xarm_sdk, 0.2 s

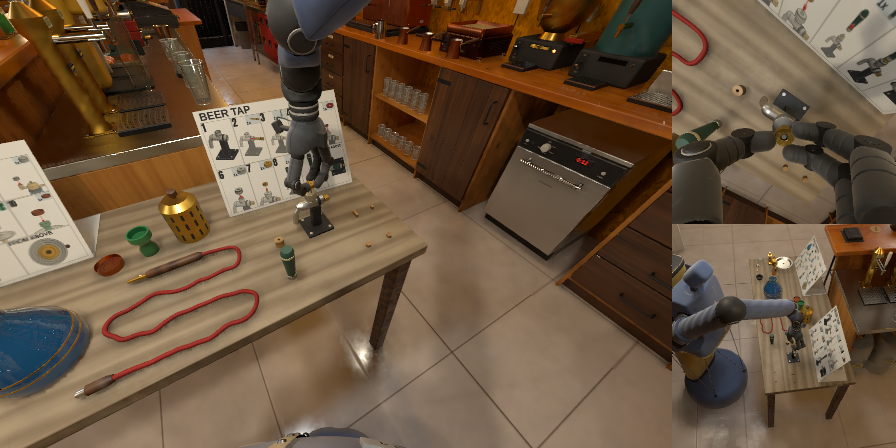R 662 85 148, 0 0 -100, 88 -47 0, 12, tips 0 -21 159, 15 18 160, -15 9 160. Head 2 45. Camera 137 1 540, 71 3 -71, 4 -100 0
arm.set_servo_cartesian([662.1, 85.3, 147.9, 179.9, 0.1, 62.0])
arm.set_gripper_position(64)
arm.move_thumb(0.0, -20.6, 158.7)
arm.move_index(15.2, 17.8, 160.0)
arm.move_middle(-15.2, 9.1, 160.1)
head.move(2.2, 44.7)

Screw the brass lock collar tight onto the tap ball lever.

arm.set_servo_cartesian([662.2, 85.4, 140.7, 179.9, 0.1, 62.0])
arm.set_gripper_position(0)
arm.move_thumb(0.0, -18.3, 157.6)
arm.move_index(15.2, 13.8, 158.0)
arm.move_middle(-15.2, 8.1, 159.7)
